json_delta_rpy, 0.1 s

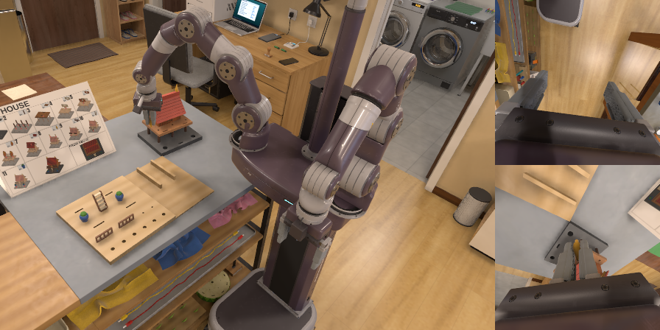R 165 -590 205, -15 -13 -98, 68 -73 -1, 12. L 302 203 298, 0 -1 -100, 0 100 -1, 94. Base. Camera 867 450 1013, -62 -48 -63, -68 73 11

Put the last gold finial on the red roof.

{"right": {"position": {"x": -12.8, "y": -17.6, "z": 8.5}, "rotation": {"roll": 0.1, "pitch": 0.2, "yaw": 2.0}, "grip": 0.00}}
